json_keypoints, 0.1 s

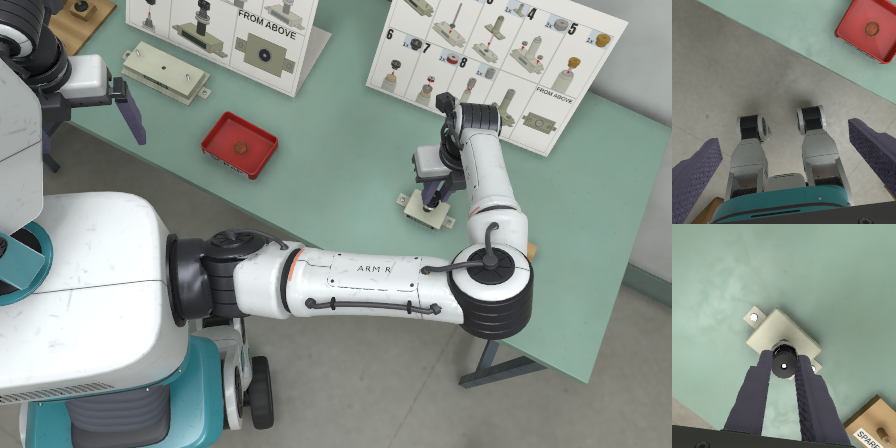R 233 -600 86, 0 0 -100, -1 -100 0, 23. L 302 -39 285, 0 0 -100, 0 -100 0, 128. Base. Camera -147 -298 1044, 34 -10 -94, -14 -99 6
{"right": {"points": [233.4, -599.4, 206.0, 233.5, -578.0, 86.0, 233.1, -621.5, 86.1]}, "left": {"points": [302.2, -38.7, 405.2, 302.1, -112.7, 285.2, 302.2, 35.3, 285.2]}, "base": [0.0, 0.0, 0.000]}

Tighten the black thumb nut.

{"right": {"points": [233.6, -599.6, 207.1, 234.6, -570.4, 87.1, 233.5, -628.9, 87.1]}, "left": {"points": [302.3, -38.5, 405.1, 302.2, -112.5, 285.1, 302.2, 35.5, 285.1]}, "base": [-0.1, 0.0, 0.000]}
